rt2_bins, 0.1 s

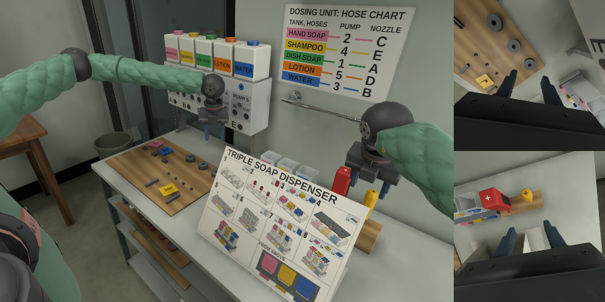R 766 -370 259, 33 1 -94, 1 -100 -1, 57. L 794 202 178, 1 0 -100, 62 -79 0, 50. Base. Camera 163 -458 669, 62 59 -52, 68 -73 0

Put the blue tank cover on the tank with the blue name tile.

0 128 128 128 128 128 128 122 124 149 128 128 128 145 139 128 128 128
